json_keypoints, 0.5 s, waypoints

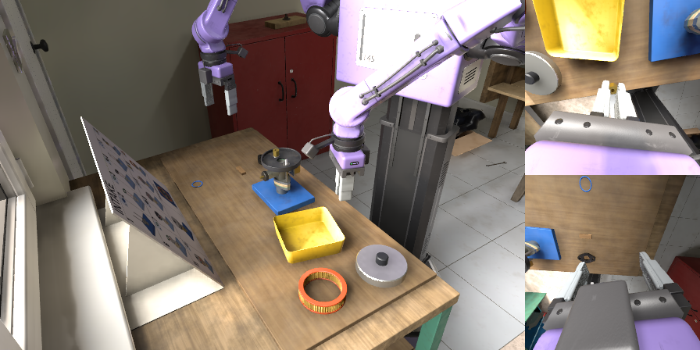R 415 -354 193, 0 0 -100, 0 -100 0, 94. L 412 76 89, 0 0 -100, -60 -80 0, 14. Base. Camera 1010 465 606, -56 -62 -55, -71 70 -6
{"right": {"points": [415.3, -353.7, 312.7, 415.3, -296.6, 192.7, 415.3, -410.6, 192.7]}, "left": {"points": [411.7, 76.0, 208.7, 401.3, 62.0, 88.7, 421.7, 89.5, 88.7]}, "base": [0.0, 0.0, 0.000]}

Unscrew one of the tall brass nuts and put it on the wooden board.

{"right": {"points": [416.0, -353.5, 312.7, 416.0, -296.5, 192.7, 416.0, -410.5, 192.7]}, "left": {"points": [408.3, 84.2, 152.7, 401.4, 77.1, 32.7, 415.8, 91.3, 32.7]}, "base": [0.2, 0.0, 0.000]}
